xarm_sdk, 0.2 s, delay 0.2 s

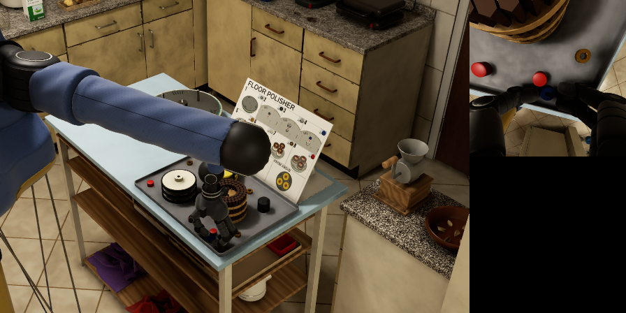R 380 -555 13, 0 0 -100, -11 -99 0, 29, tips 0 -27 158, 15 25 160, -15 25 160. Base. Camera -885 -1337 1393, 71 40 -58, 49 -87 1
arm.set_servo_cartesian([379.6, -555.4, 13.1, -179.8, 0.1, -6.5])
arm.set_gripper_position(163)
arm.move_thumb(0.0, -26.6, 158.4)
arm.move_index(15.2, 25.2, 159.8)
arm.move_middle(-15.2, 25.0, 159.9)
base.move(0.0, 0.0, 0.0)

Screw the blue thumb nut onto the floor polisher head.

arm.set_servo_cartesian([379.8, -555.0, 10.4, -179.8, 0.1, -6.6])
arm.set_gripper_position(118)
arm.move_thumb(0.0, -21.6, 158.4)
arm.move_index(15.2, 20.2, 159.8)
arm.move_middle(-15.2, 20.1, 159.9)
